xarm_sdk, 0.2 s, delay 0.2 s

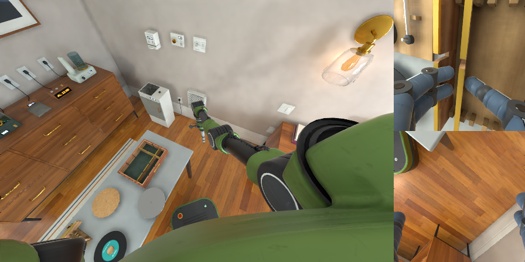R 600 -220 146, 0 0 -100, 100 0 0, 126, tips 0 -75 146, 12 74 147, -12 74 147. L 148 706 57, -28 -28 -92, 64 65 -40, 13, tips 0 16 146, 12 -14 146, -12 -14 146. Base. Camera 100 -20 1010, 51 -17 -84, -32 -95 0
right.set_servo_cartesian([600.0, -219.9, 145.7, -179.9, 0.0, 90.0])
right.set_gripper_position(850)
right.move_thumb(0.0, -74.8, 145.6)
right.move_index(11.5, 73.6, 146.7)
right.move_middle(-11.5, 73.6, 146.7)
left.set_servo_cartesian([148.2, 706.5, 57.4, -156.6, 0.1, 135.4])
left.set_gripper_position(86)
left.move_thumb(0.0, 15.5, 145.6)
left.move_index(11.5, -14.3, 146.4)
left.move_middle(-11.5, -14.3, 146.2)
base.move(0.0, 0.0, 0.0)

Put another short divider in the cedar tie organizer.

right.set_servo_cartesian([600.2, -219.6, 145.6, -179.8, -0.1, 90.0])
left.set_servo_cartesian([149.2, 706.8, 56.0, -156.7, 0.1, 135.4])
left.set_gripper_position(22)
left.move_thumb(0.0, 10.5, 145.6)
left.move_index(11.5, -10.3, 146.4)
left.move_middle(-11.5, -10.4, 146.2)
base.move(0.0, 0.1, 0.0)
